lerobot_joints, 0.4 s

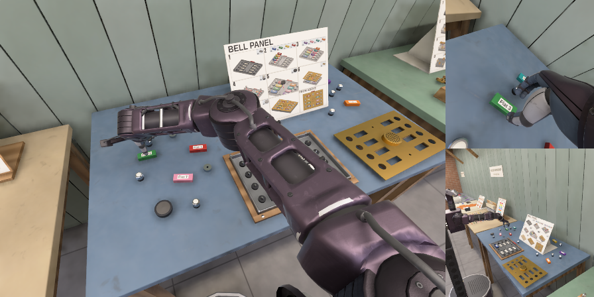R joints 84 4 -107 61 55 -58 77, 633 43 53, -1 0 -100, 100 -6 -1, 35, tips 13 15 104, 20 63 105, 5 63 105, -9 34 55, -18 33 50. Torso joints 696. Base. Camera 125 -28 564, 61 -24 -76, -36 -93 0
{"j1.pos": 83.5, "j2.pos": 4.1, "j3.pos": -107.0, "j4.pos": 60.7, "j5.pos": 55.4, "j6.pos": -57.9, "j7.pos": 76.9, "grip.pos": 44, "thumb_x.pos": 12.8, "thumb_y.pos": 15.2, "thumb_z.pos": 104.3, "index_x.pos": 19.6, "index_y.pos": 63.1, "index_z.pos": 104.9, "middle_x.pos": 5.4, "middle_y.pos": 63.3, "middle_z.pos": 104.9, "ring_x.pos": -8.5, "ring_y.pos": 33.6, "ring_z.pos": 55.5, "little_x.pos": -18.2, "little_y.pos": 33.0, "little_z.pos": 50.0, "t1.pos": 695.8, "forward.pos": 0.0, "left.pos": 0.0, "turn_left.pos": 0.0}

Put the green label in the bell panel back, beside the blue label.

{"j1.pos": 82.5, "j2.pos": 2.7, "j3.pos": -107.0, "j4.pos": 57.8, "j5.pos": 54.8, "j6.pos": -56.7, "j7.pos": 76.2, "grip.pos": 44, "thumb_x.pos": 13.0, "thumb_y.pos": 15.0, "thumb_z.pos": 104.4, "index_x.pos": 19.5, "index_y.pos": 62.5, "index_z.pos": 104.8, "middle_x.pos": 5.4, "middle_y.pos": 63.1, "middle_z.pos": 104.8, "ring_x.pos": -8.6, "ring_y.pos": 33.7, "ring_z.pos": 55.0, "little_x.pos": -17.9, "little_y.pos": 33.0, "little_z.pos": 50.1, "t1.pos": 695.7, "forward.pos": -0.1, "left.pos": 0.0, "turn_left.pos": 0.0}
